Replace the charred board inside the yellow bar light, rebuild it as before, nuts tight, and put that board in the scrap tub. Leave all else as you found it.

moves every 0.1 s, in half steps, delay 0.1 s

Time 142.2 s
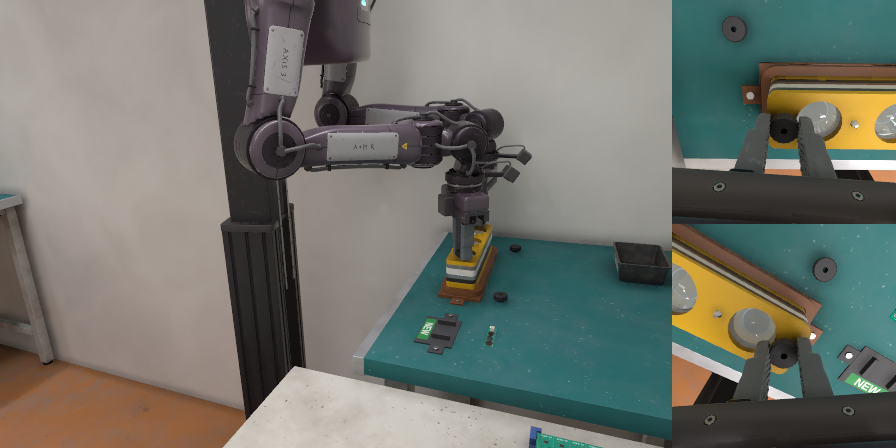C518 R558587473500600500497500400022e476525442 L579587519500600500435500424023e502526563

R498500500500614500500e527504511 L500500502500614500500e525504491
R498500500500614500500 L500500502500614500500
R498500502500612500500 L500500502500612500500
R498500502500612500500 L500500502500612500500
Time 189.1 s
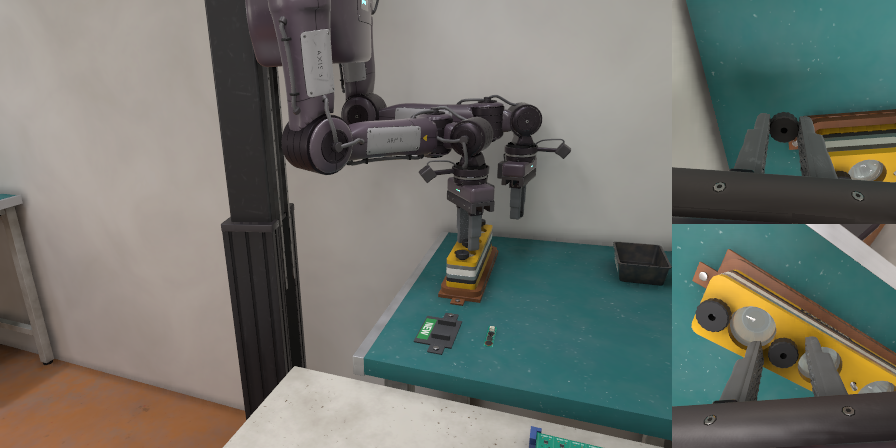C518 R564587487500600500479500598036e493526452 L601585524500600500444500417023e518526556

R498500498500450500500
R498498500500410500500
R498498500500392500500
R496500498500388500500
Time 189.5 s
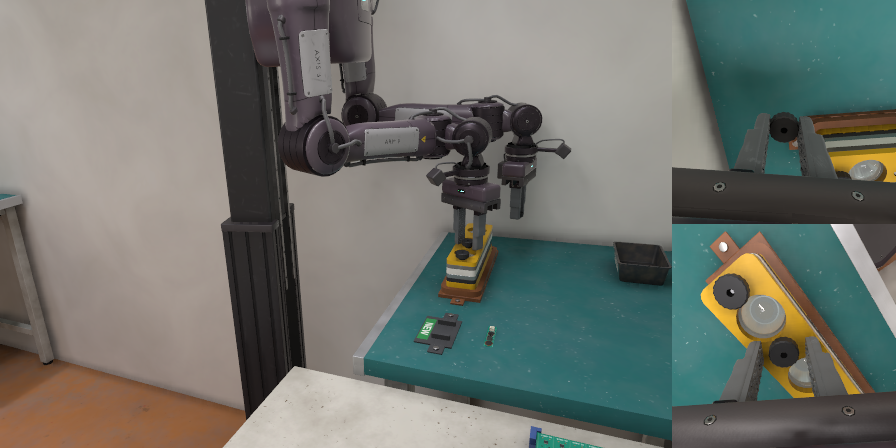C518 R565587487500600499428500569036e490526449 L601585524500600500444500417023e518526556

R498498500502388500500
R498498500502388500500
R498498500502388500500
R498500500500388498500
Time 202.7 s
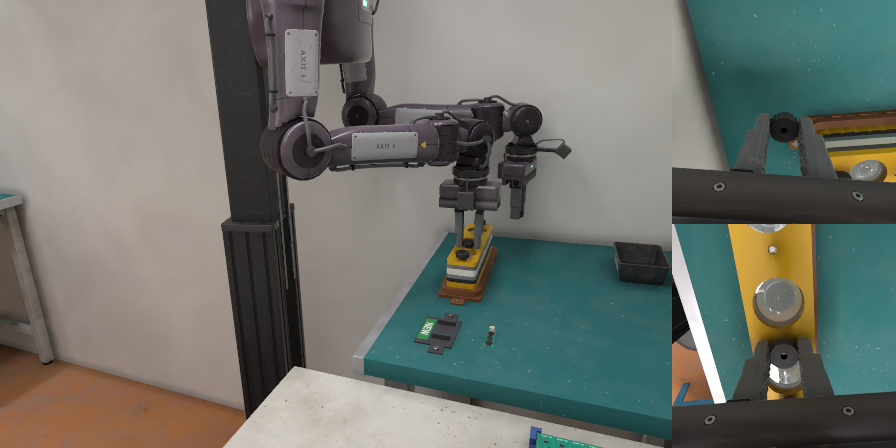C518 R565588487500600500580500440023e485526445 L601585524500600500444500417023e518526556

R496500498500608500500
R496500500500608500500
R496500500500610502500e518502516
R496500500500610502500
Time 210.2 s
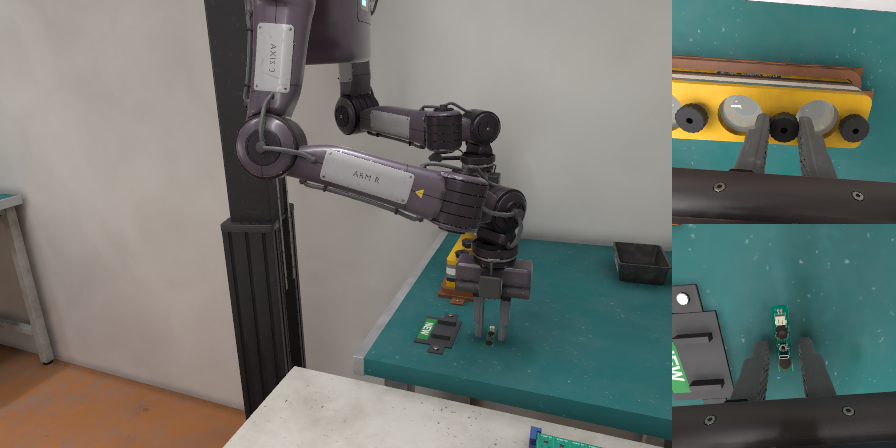C518 R560606431500600500592500460025e477524437 L573586505500600500543500590023e513526560

hold
hold
hold
hold
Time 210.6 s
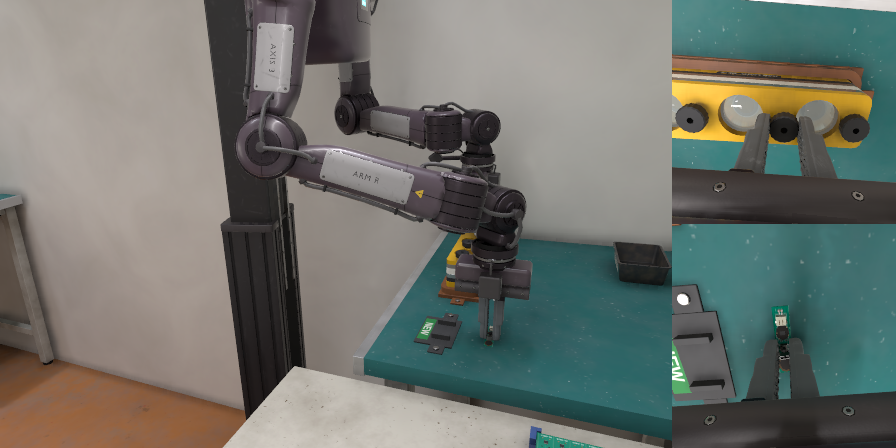C518 R560606431500600500592500460008e476524437 L573585505500600500543500590023e513526560

R498498502500500500497
hold
hold
R500498500
hold
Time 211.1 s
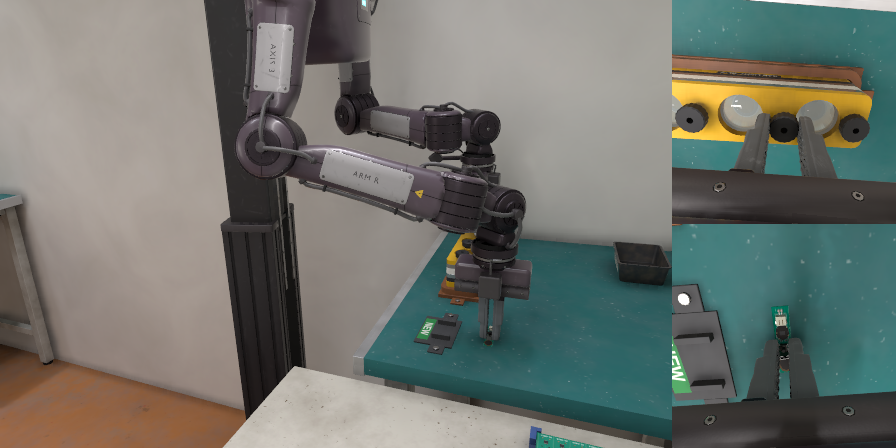C518 R560606431500600500592500460008e476524438 L573585505500600500543500590023e513526560

R500482502 L500502500
R500454504 L500508500
R498438502 L498510502
R498440502
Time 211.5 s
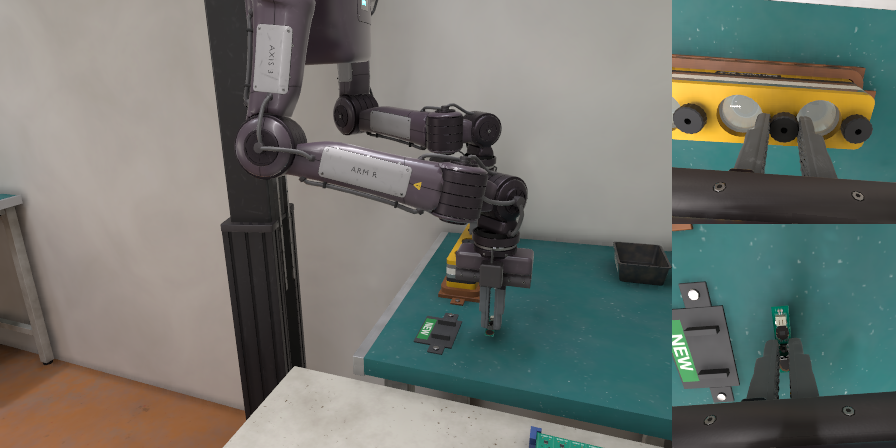C518 R560597431500600500592500460008e476525443 L573587505500600500543500590023e512526558

R498456502
R498480500
hold
hold
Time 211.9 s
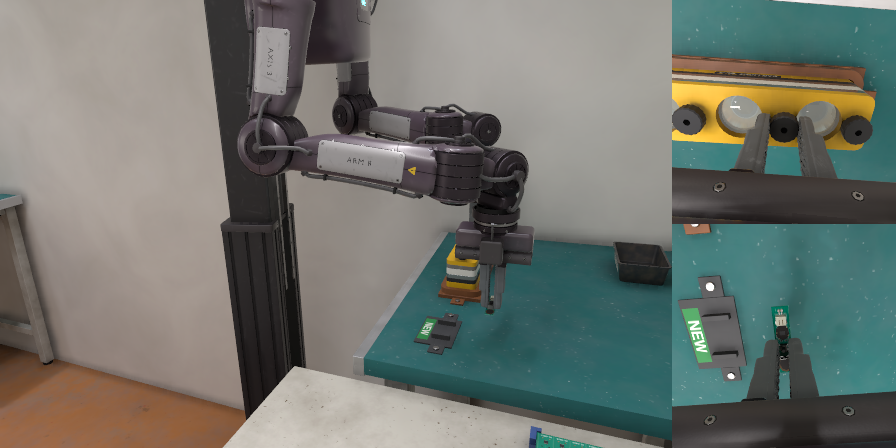C518 R560592431500600500592500460008e476525447 L573587505500600500543500590023e512526558

hold
L498502502500548500500
L498502502500598500500
L498502502500614500500
L498502502500614500500
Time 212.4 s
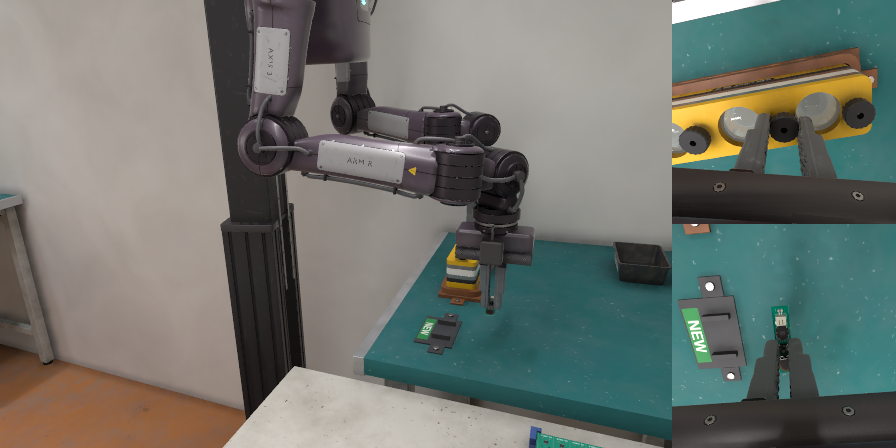C518 R560592431500600500592500460008e476525447 L573587505500600500579500561023e510526561

L498502502500614500500
L498502502500614500500
L500502502500614500500
L500502502500614500500
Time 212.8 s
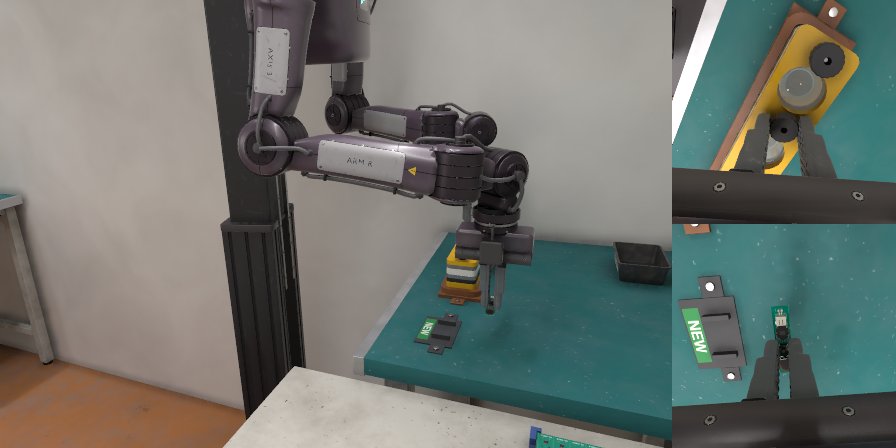C518 R560592431500600500592500460008e476525447 L573587505500600500598500479023e507526564

L500502502500616500500
L500502502500614500500
L500502502500614500500
L500502502500614500500
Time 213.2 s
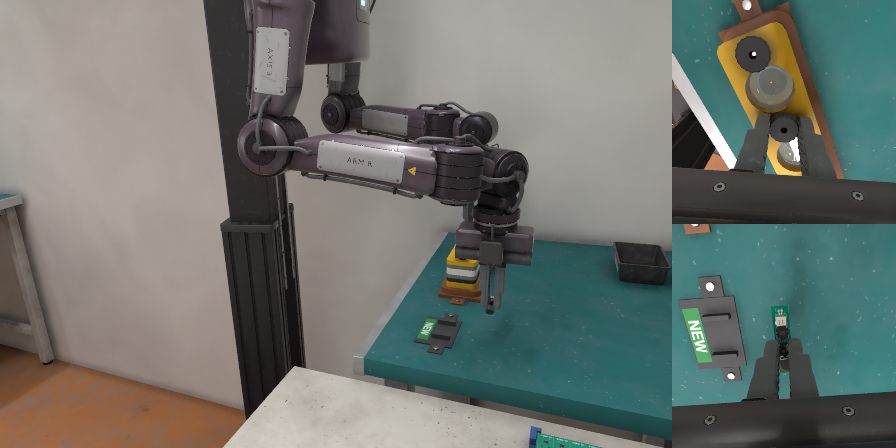C518 R560592431500600500592500460008e476525447 L573587505500600500546500411023e505526565

L500502502500614500500
L500502502500614498500
L500502500500614498500
L502502500502614500500
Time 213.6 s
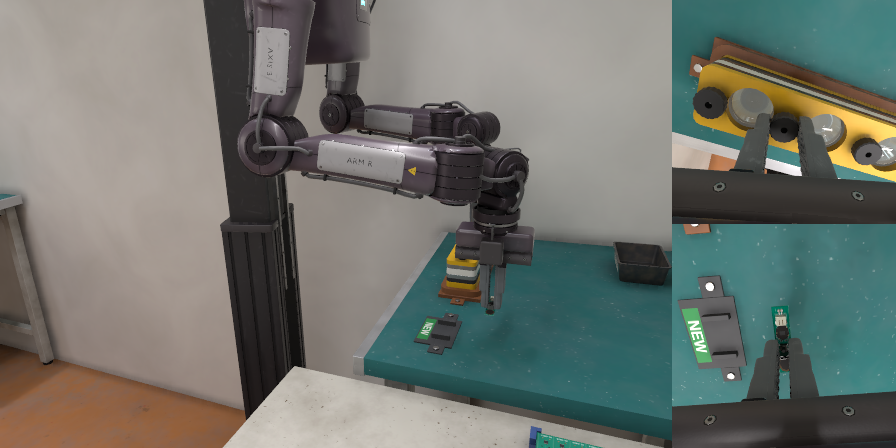C518 R560592431500600500592500460008e476525447 L573587505500600499462499408023e505526564

L500502500500614500500
L500502500500614498500
L500502500500616498500
L500502500500616498500
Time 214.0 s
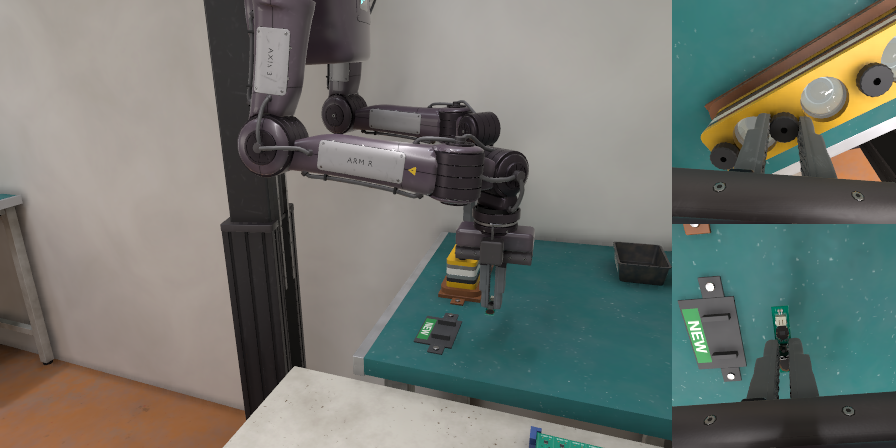C518 R560592431500600500592500460008e476525447 L573587505500600500405500469023e507526562

L500502500500614498500
L500502500500614498500e533502487
L500502500500614498500
L498502500500614498500e522500498
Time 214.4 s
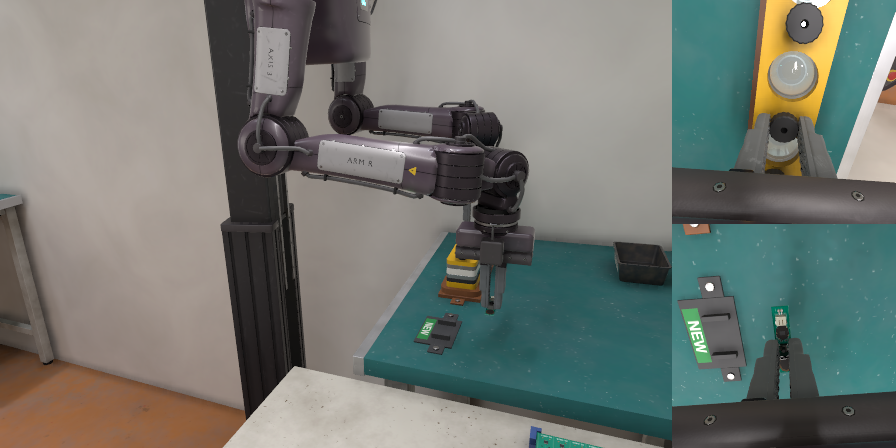C518 R560592431500600500592500460008e476525448 L573587505500600500416500554023e513527558

L498502500500614500500e507498507
L498502500500614500500e505498507
L498502500500616500500e506500505
L498502502500616500500e504502502
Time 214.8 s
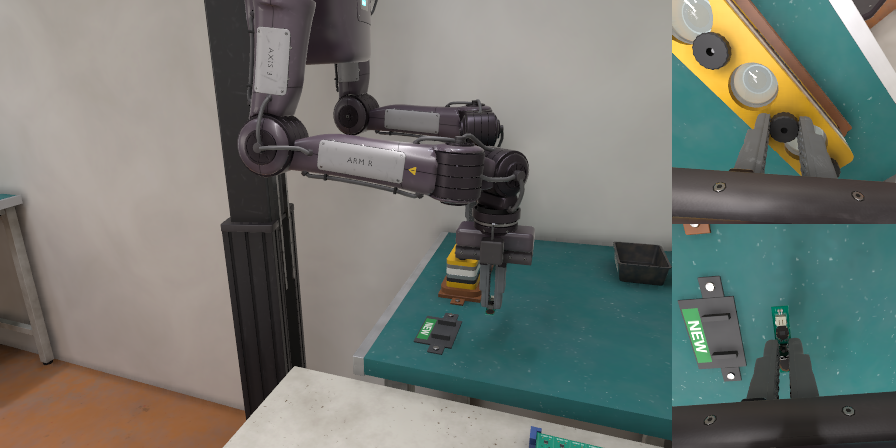C518 R560592431500600500592500460008e476525447 L573587505500600500487500599023e513526559

L498502502500614500500e504500502
L498502502500614500500e502500502
L498502502500616500500e506500503
L498502502500606500512e506500501
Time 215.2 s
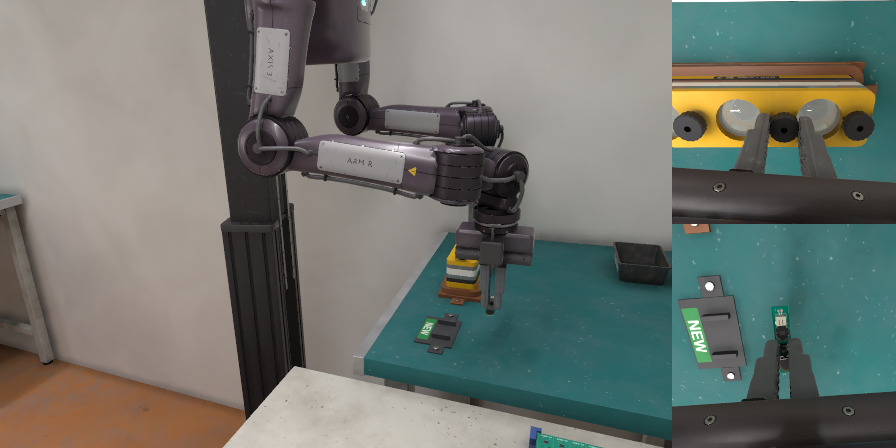C518 R560592431500600500592500460008e476525448 L573587505500600500567500574023e514526559

L498502502500566500500
hold
L500500502500504500500
L500498502500494500500
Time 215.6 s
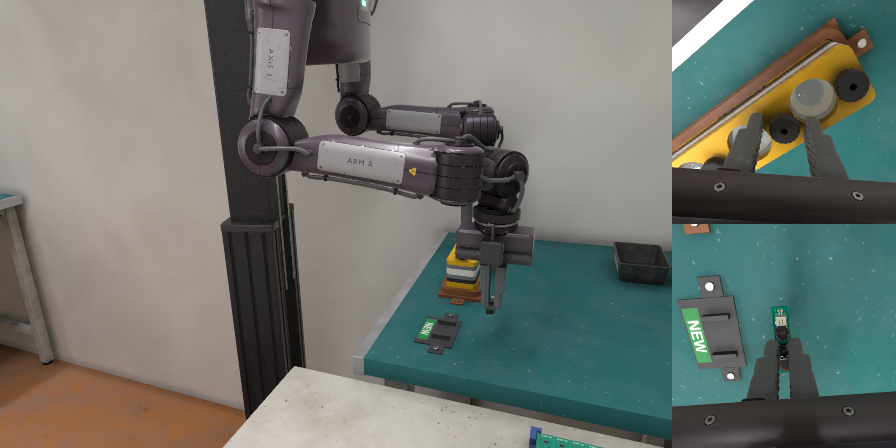C518 R560592431500600500592500460008e476525448 L573587505500600500591500542035e514526559

L498498502500452500500
L498498502500408500500
L498500502500390498500
L498498500500388498500
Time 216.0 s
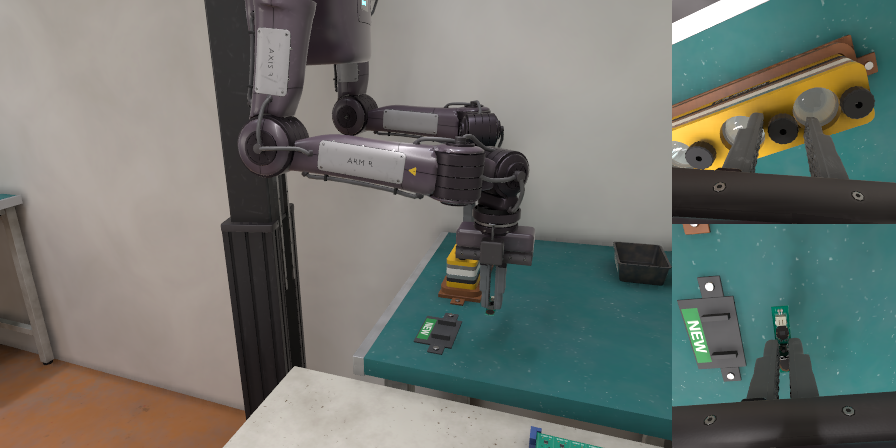C518 R560592431500600500592500460008e476525448 L573587505500600500562500579035e511526560

L498498502498388500500
L498500502498388500500
L498500502500388500500
L500498500500388500500
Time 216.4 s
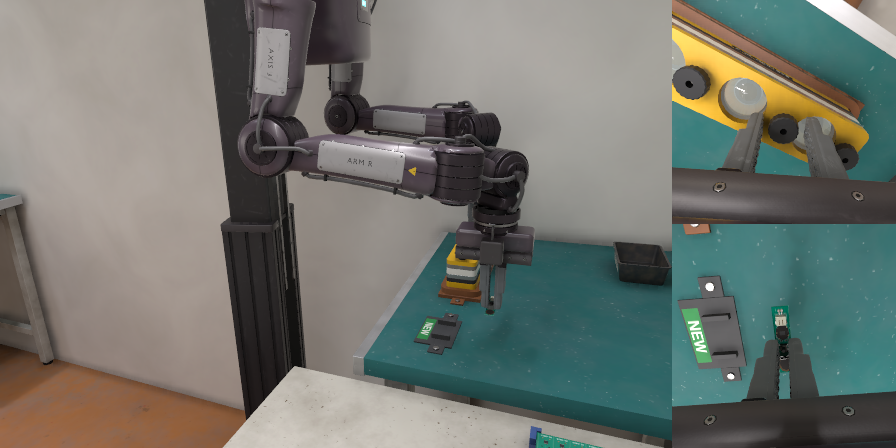C518 R560592431500600500592500460008e476525448 L573587505500600499479501598035e506526562

L498498500500388500500
L498500502502388498500
L498500502502388500500
L500498502500388500500
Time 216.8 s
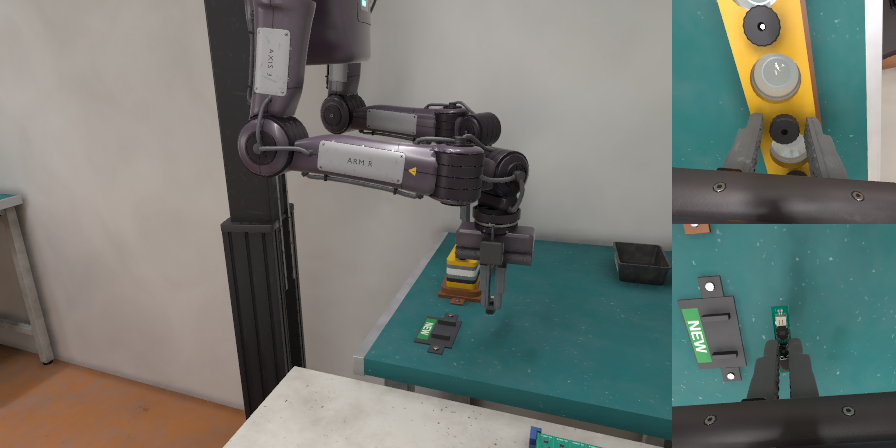C518 R560592431500600500592500460008e476525448 L573587505500600500412500547035e505526564

L498498500500388500500
L498500502500388498500
L500500502500390498500
L500498502500388500500
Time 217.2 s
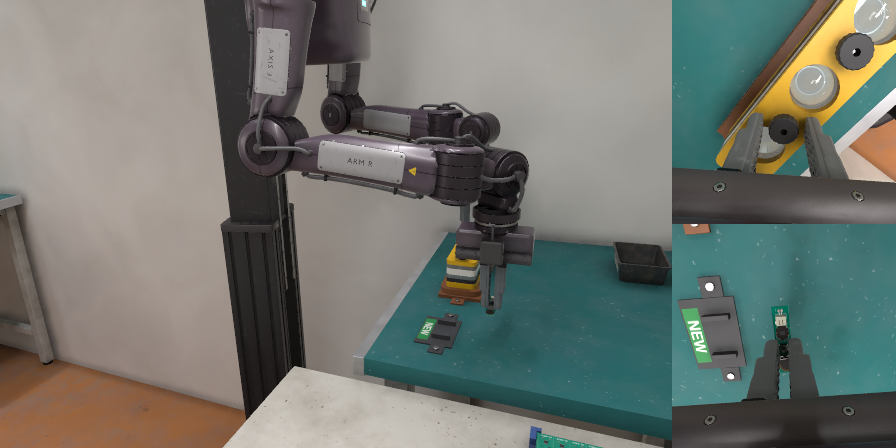C518 R560592431500600500592500460008e476525448 L573587505500600500407500462035e505526565

L498498500500388500500
L498500500500388500500
L500500502500388500500e514502481
L498498502500388500500
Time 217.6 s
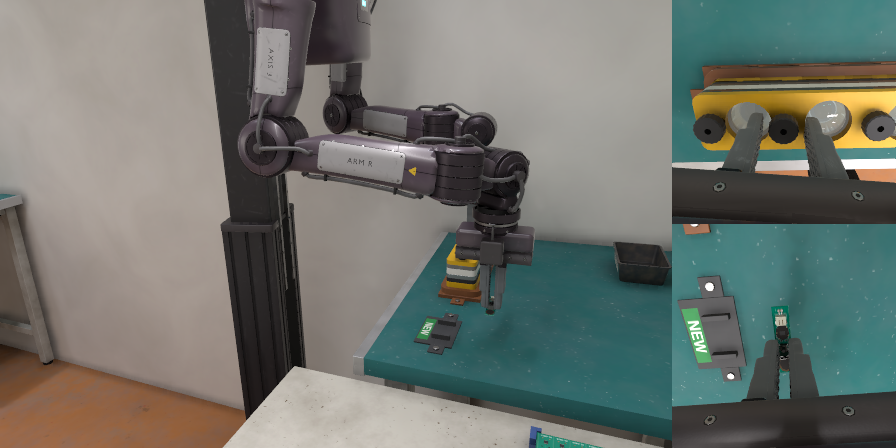C518 R560592431500600500592500460008e476525448 L573587505500600500459500409035e507526564

L498498500500388500500
L498500502500388500500
L498500502500388500500
L500498502500388500500
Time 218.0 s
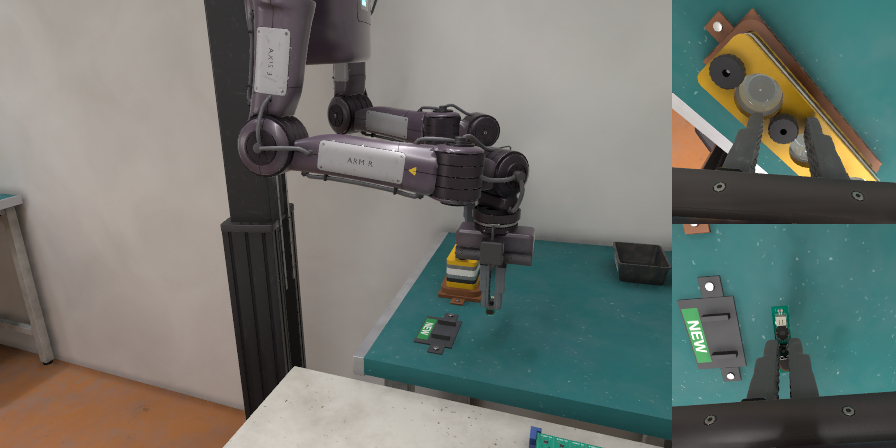C518 R560592431500600500592500460008e476525447 L573587505500600500553500415035e510526558

L500498502500388500500e511502489
L498498500500388500500e504502498
L498500504500388500500e502500500
L498500502500388500500e500500498
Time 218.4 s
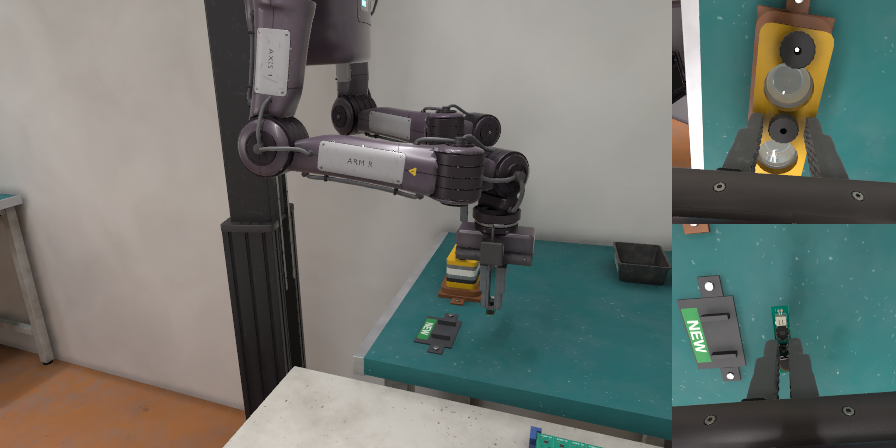C518 R560592431500600500592500460008e476525448 L573587505500600500599500486035e512527557

L498500502500388500500e500500498
L498498502500388500500e500500500
L500498502500388500500e502500498
L498500502500396500479e502500496
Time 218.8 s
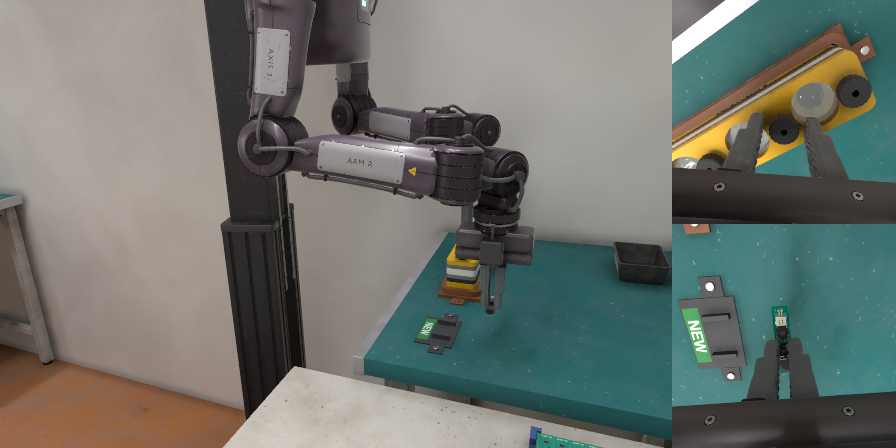C518 R560592431500600500592500460008e476525448 L573587505500600500575500566035e512526557

L498498500500434500500
hold
hold
L498500502
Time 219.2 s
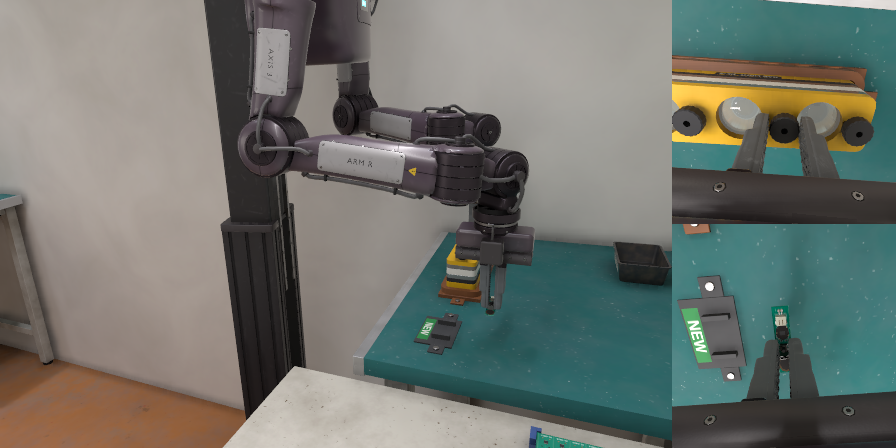C518 R560592431500600500592500460008e476525448 L573587505500600500543500590023e512527557

hold
L498500502500500500500
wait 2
L498500502500548500500
L498500502500596500500
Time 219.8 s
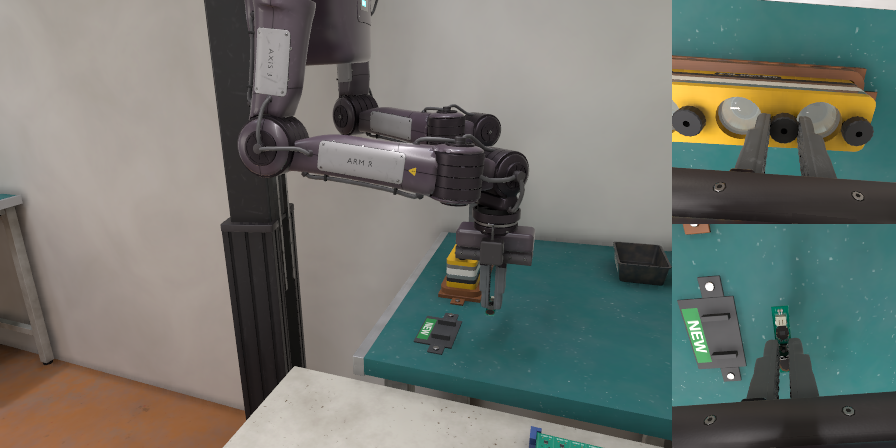C518 R560592431500600500592500460008e476525448 L573587505500600500556500583023e512527558

L498500502500612500500
L498500502500614500500
L498500502500614500500
L498500502500614500500
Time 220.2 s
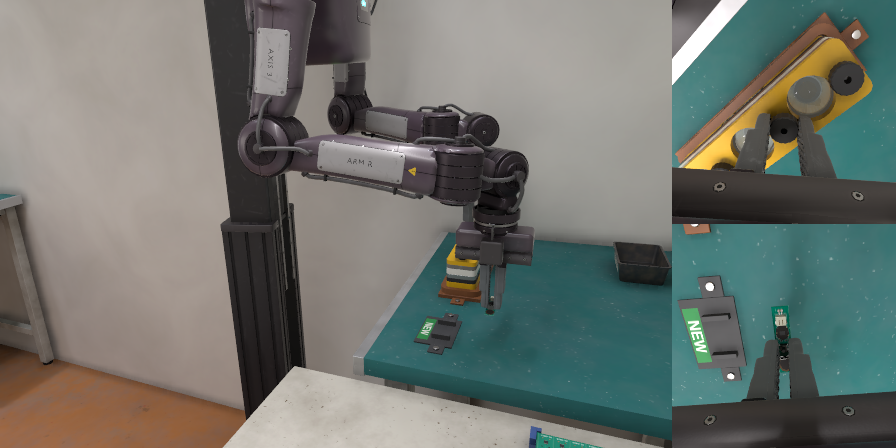C518 R560592431500600500592500460008e476525448 L573587505500600500599500511023e509526562

L498500502500614500500
L500500502500612500500
L500500502500612500500
L500500502500612500500
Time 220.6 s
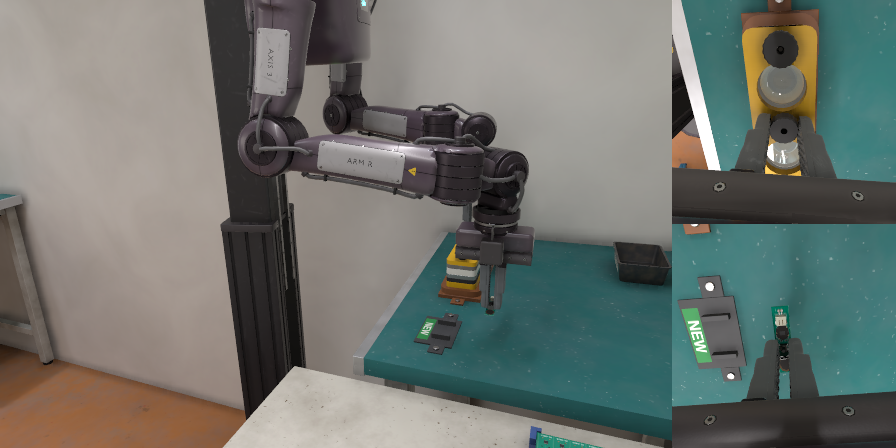C518 R560592431500600500592500460008e476525448 L573587505500600500572500430023e506526564

L500500502500612500500
L500500502500612498500
L500500502500612498500
L500500502500612500500
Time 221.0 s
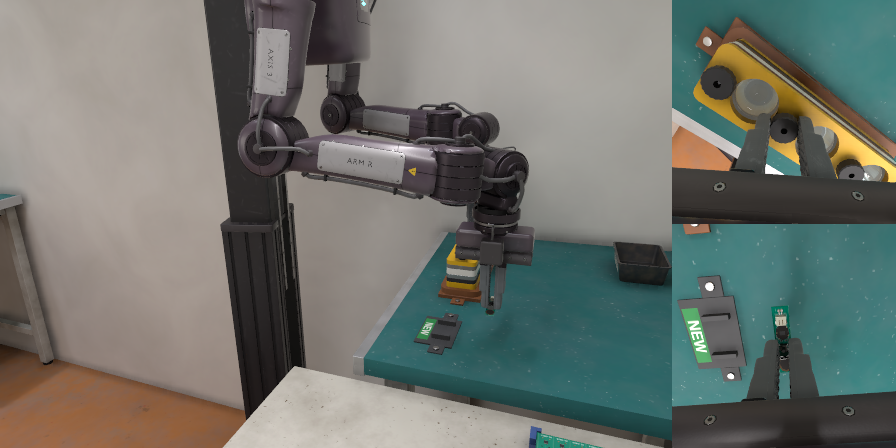C518 R560592431500600500592500460008e476525448 L573587505500600500492500400023e505526565

L500500502500612500500
L500500502500612500500
L500500502500612500500
L500500502500612500500
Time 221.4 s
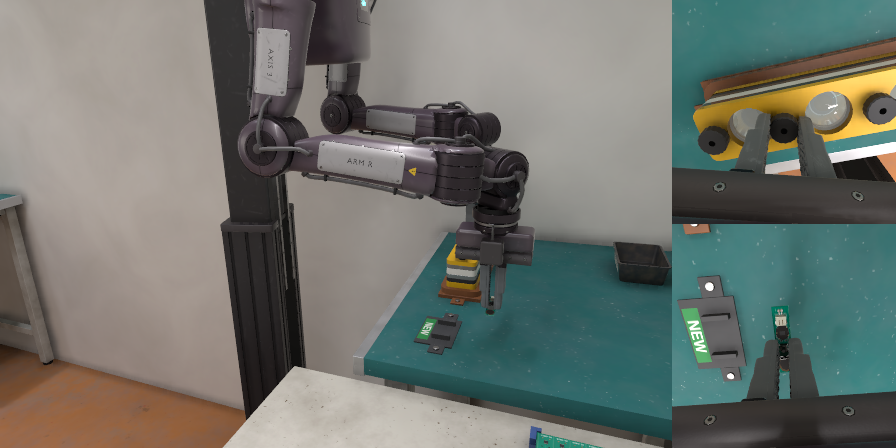C518 R560592431500600500592500460008e476525448 L573587505500600500419500442023e506526564

L500500500500612500500
L500500500500612498500e523502488
L500500500500612498500
L500500502500612500500
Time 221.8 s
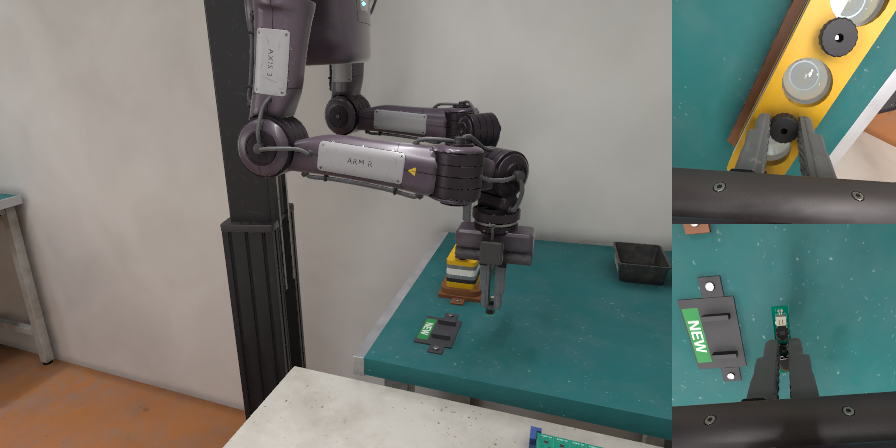C518 R560592431500600500592500460008e476525448 L573587505500600500403500524023e509526561

L498500502500612500500
L498500502500612500500
L498500502500612500500e516498500
L500500502500612498500e508498505
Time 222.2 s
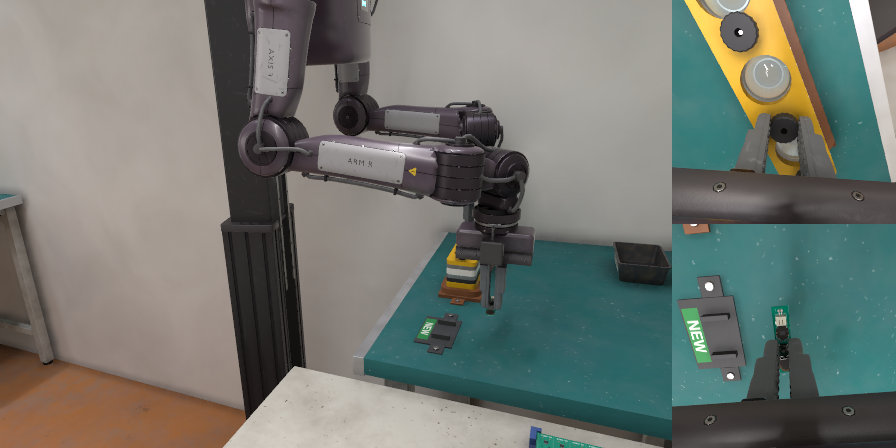C518 R560592431500600500592500460008e476525448 L573587505500600500456500590023e513526559

L498500502500614498500e506500503
L498500502500612500500e502500498
L498500500500612500500e502498500
L498500502500612500500e502500500
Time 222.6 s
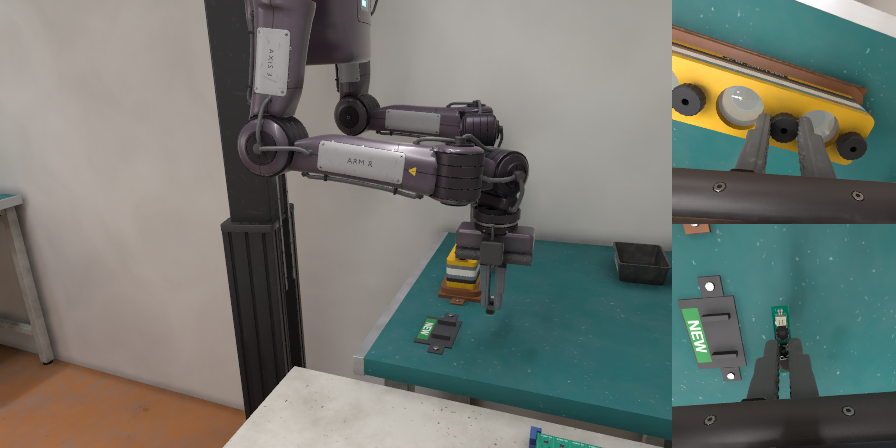C518 R560592431500600500592500460008e476525448 L573587505500600500541500591022e514526559

L498500502500612500500e502500498
L500500502500606500514e502500498
L500500502500566500500
L500500502500522500500
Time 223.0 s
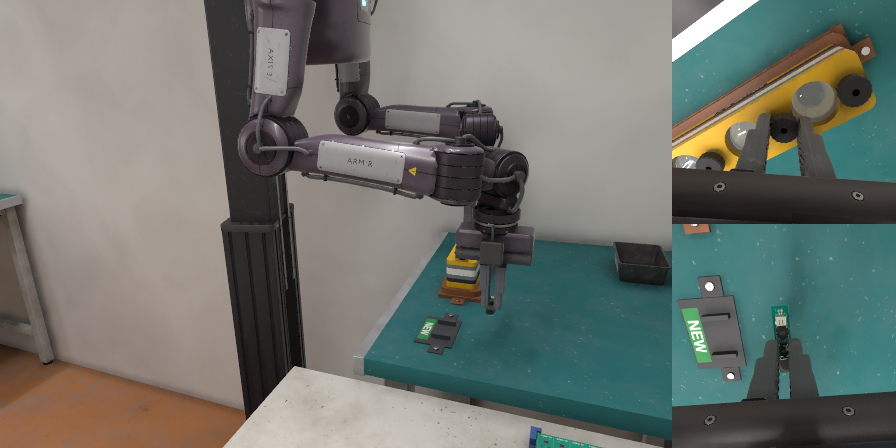C518 R560592431500600500592500460008e476525448 L573587505500600500589500545022e514526559

hold
hold
hold
L498498500500492500500
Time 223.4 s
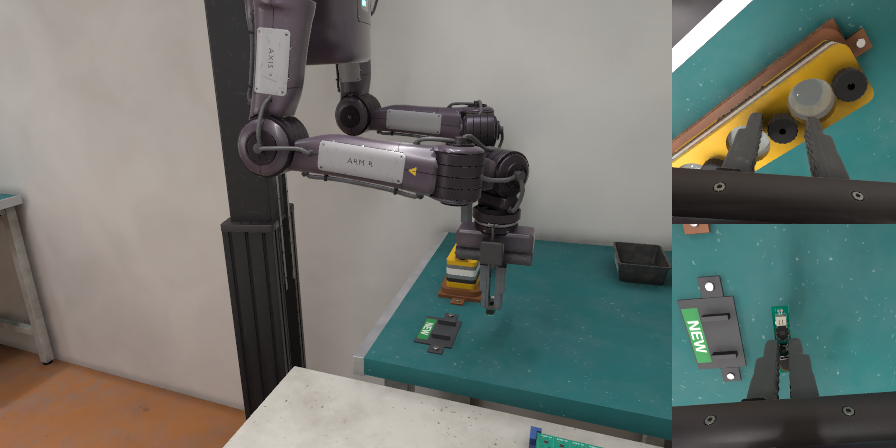C518 R560592431500600500592500460008e476525448 L573588505500600500591500541036e514526559

L498498500500452500500
L498498502500408500500
L496500502500390500500
L498498502500388498500
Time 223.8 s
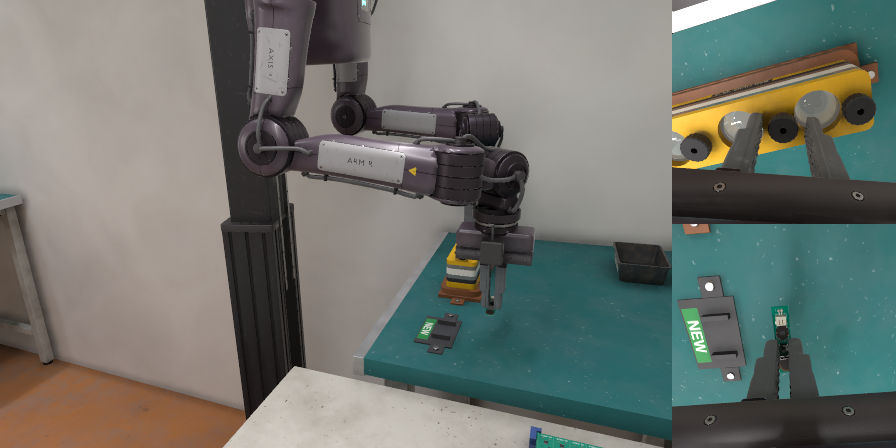C518 R560592431500600500592500460008e476525448 L573588505499600500553501585036e510526560

L500498502500388498500
L500500502500388500500
L498500500500388500500
L498498500500388498500
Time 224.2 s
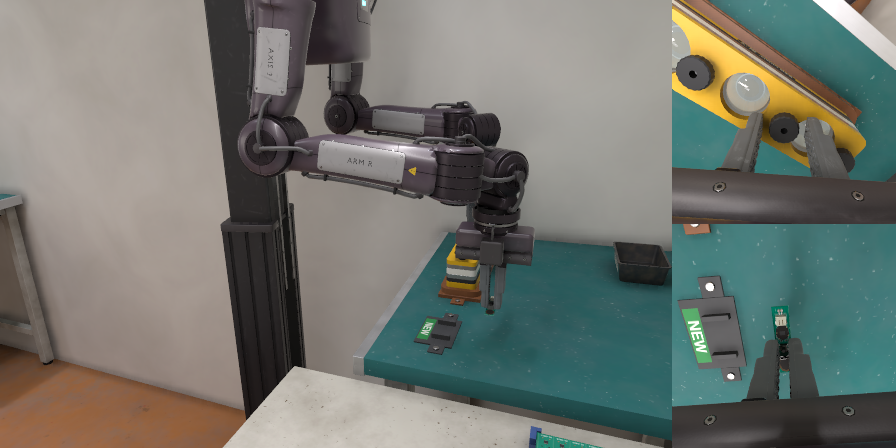C518 R560592431500600500592500460008e476525448 L573588505500600500479500598036e507526562

L498498502500388498500
L498500502500388500500
L498500502500388500500
L498498500500388500500
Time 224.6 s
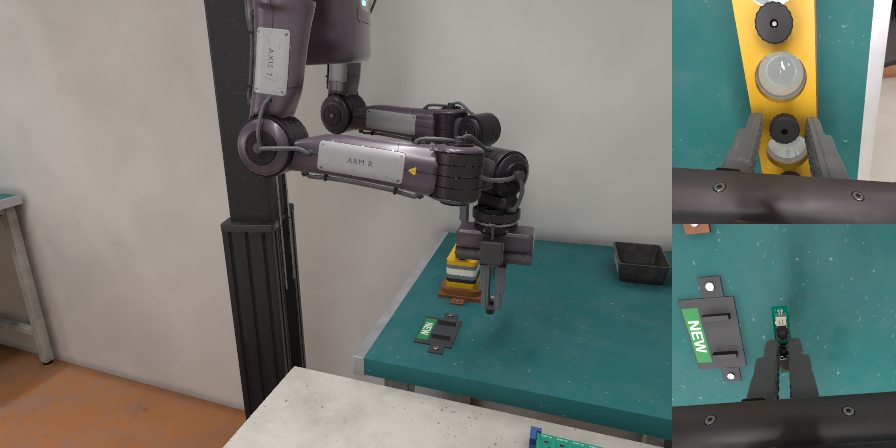C518 R560592431500600500592500460008e476525448 L573587505500600500407500537036e505526564

L500498500500388500500
L500500500500388500500
L498500502500388500500
L498498502500388498500
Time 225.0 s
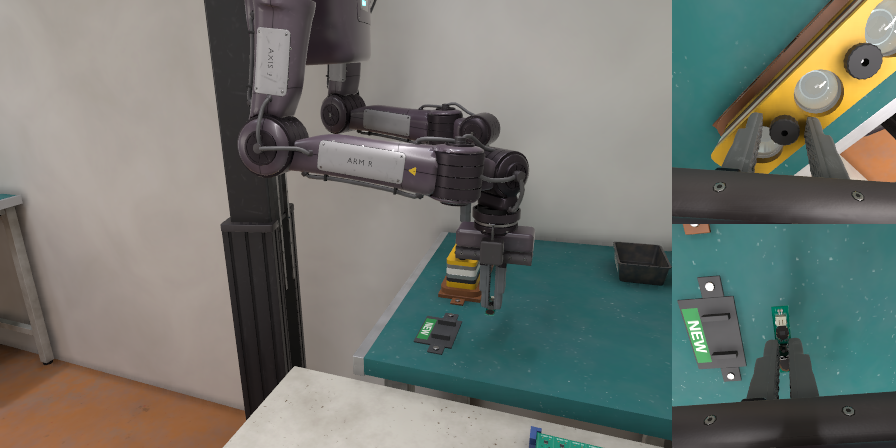C518 R560592431500600500592500460008e476525448 L573588505500600500412500453036e505526564

L498498502500388498500
L500500502500388500500
L500500500500388500500e516502480
L498498500500388500500
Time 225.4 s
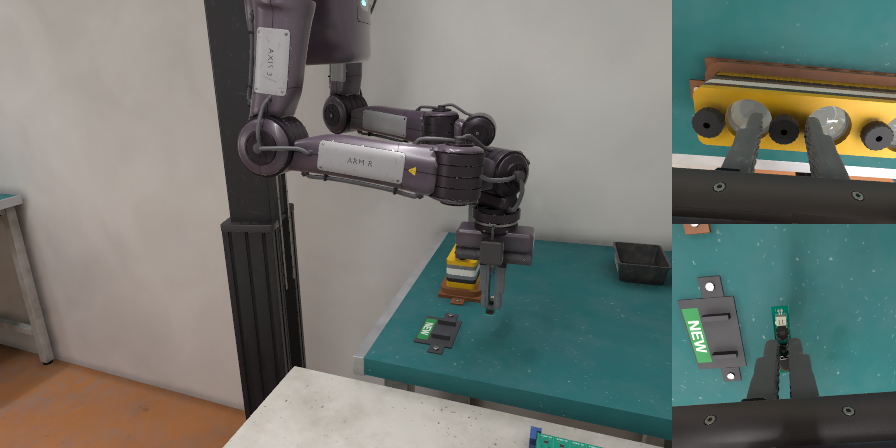C518 R560592431500600500592500460008e476525447 L573588505500600500480500402036e508526563

L498498502500388500500
L498500502500388500500
L498500502500388500500
L500498502500390500500
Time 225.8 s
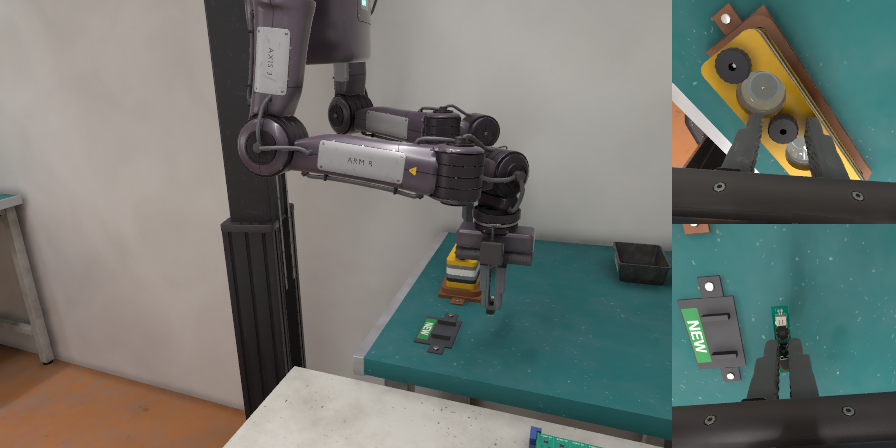C518 R560592431500600500592500460008e476525447 L573587505500600500562500422036e510526558

L500498502500390500500e509502489
L500498500500388500500e504502500
L498500504500388500500e502502500
L498500504500388500500e500500498
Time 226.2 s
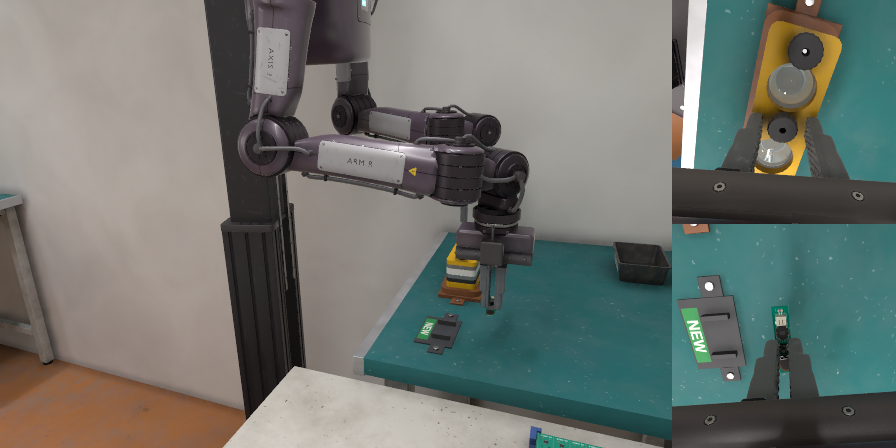C518 R560592431500600500592500460008e476525448 L573587505500600500600500496036e512526557

L498500502500388500500e500500498
L498498502500386500500e500500500
L498498500500386500500e500500500
L498500500500396500479e500500496
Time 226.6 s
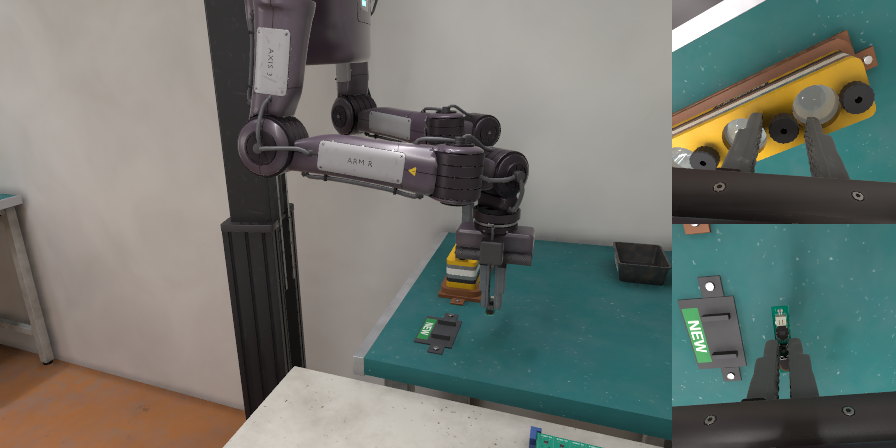C518 R560592431500600500592500460008e476525447 L573587505500600500567500574036e512526557

L498500502500436500500
L500498502500478500500
hold
hold
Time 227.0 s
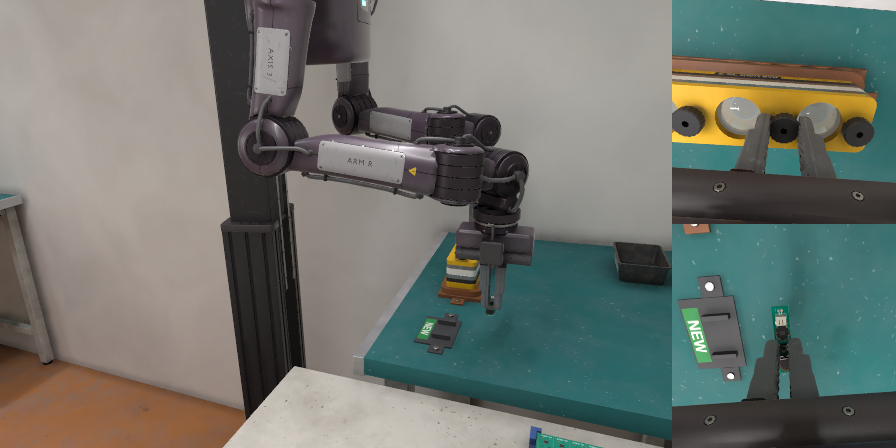C518 R560592431500600500592500460008e476525448 L573588505500600500543500590022e512526556

hold
L498498502500500500492
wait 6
L498498502500550500500
L498498502500598500500
L498498502500612500500
